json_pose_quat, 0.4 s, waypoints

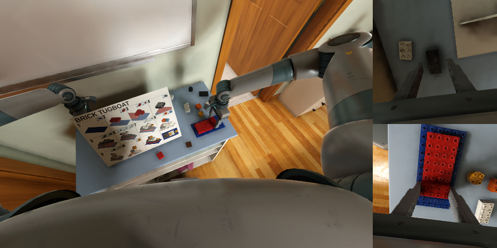R 508 -202 38, 0 0 -100, 95 30 0, 62. L 540 470 50, 0 -1 -100, -95 -30 0, 56. Base. Head -5 61. Camera 121 -4 724, 49 -4 -87, -9 -100 0
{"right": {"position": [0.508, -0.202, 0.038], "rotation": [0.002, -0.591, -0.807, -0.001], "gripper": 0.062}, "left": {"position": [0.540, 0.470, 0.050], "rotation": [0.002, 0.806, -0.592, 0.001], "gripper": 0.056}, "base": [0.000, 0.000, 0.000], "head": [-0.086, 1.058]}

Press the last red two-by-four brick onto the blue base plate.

{"right": {"position": [0.507, -0.201, 0.025], "gripper": 0.052}}
